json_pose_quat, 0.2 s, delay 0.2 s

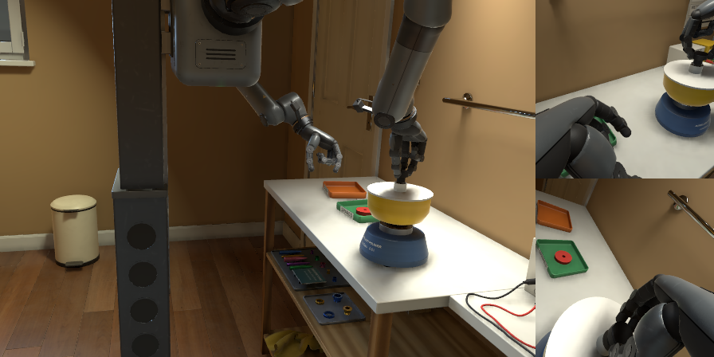R 495 -63 982, 0 -1 -100, 82 58 0, 25, tips 16 25 123, 25 67 125, 6 66 124, -13 41 62. L 390 194 927, -15 -52 -84, -98 17 7, 33, tips 17 -12 124, 27 -81 125, 6 -44 75, -13 -40 67. Base. Camera -82 -1092 1248, 22 94 -25, 97 -22 3
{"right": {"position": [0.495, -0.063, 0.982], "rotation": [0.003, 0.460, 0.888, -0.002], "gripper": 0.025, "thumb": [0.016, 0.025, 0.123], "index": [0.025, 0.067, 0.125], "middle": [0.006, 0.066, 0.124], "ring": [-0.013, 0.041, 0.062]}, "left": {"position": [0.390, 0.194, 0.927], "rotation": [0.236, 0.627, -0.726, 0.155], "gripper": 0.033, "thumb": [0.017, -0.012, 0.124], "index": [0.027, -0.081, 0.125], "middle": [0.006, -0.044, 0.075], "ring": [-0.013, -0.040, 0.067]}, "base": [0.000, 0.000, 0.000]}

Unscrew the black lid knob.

{"right": {"position": [0.497, -0.062, 0.984], "rotation": [0.003, 0.030, 1.000, -0.001], "gripper": 0.010, "thumb": [0.019, 0.050, 0.116], "index": [0.024, 0.056, 0.122], "middle": [0.006, 0.057, 0.120], "ring": [-0.013, 0.041, 0.058]}, "left": {"position": [0.391, 0.195, 0.927], "rotation": [0.237, 0.627, -0.726, 0.155], "index": [0.026, -0.080, 0.125], "middle": [0.006, -0.043, 0.075]}}
